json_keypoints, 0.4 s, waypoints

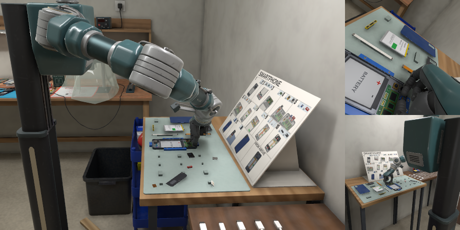R 477 -34 855, -5 2 -100, 5 100 2, 1, tips 17 34 106, 19 56 107, 7 45 64, -10 42 58, -22 42 52. Base. Camera 308 -979 1306, 9 94 -33, 100 -8 2
{"arm": {"points": [482.8, -36.1, 975.2, 476.1, -44.5, 855.2, 477.2, -23.3, 855.5], "thumb": [17.4, 34.3, 106.0], "index": [18.9, 56.4, 106.8], "middle": [6.6, 44.6, 64.3], "ring": [-10.5, 41.5, 57.6], "little": [-21.8, 41.6, 52.1]}, "base": [0.0, 0.0, 0.000]}

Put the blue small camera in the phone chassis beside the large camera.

{"arm": {"points": [483.2, -34.8, 979.9, 476.4, -44.9, 859.9, 477.8, -20.2, 860.3], "thumb": [17.4, 31.8, 105.9], "index": [17.8, 64.0, 108.4], "middle": [6.6, 44.2, 65.4], "ring": [-10.5, 41.6, 58.6], "little": [-21.2, 40.7, 52.6]}}
